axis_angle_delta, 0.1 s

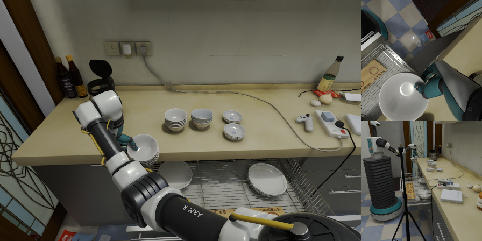R 567 -211 965, -21 -61 -76, 38 67 -64, 9, tips 22 37 123, 16 64 125, 4 59 124, -12 55 120, -27 60 109. Base. Head -38 37. Camera 73 -56 1487, 62 -49 -62, -61 -79 1

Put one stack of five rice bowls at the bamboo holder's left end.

position: -1.2 0.1 -1.3; rotation: 0.08 0.02 -1.00 9.5; gripper: 0.0; thumb: -0.5 2.8 -1.4; index: 0.3 -2.6 -1.1; middle: 0.1 -0.7 -0.3; ring: 0.0 -0.2 0.0; little: 0.0 0.0 0.0
base: 0.0 0.0 0.0
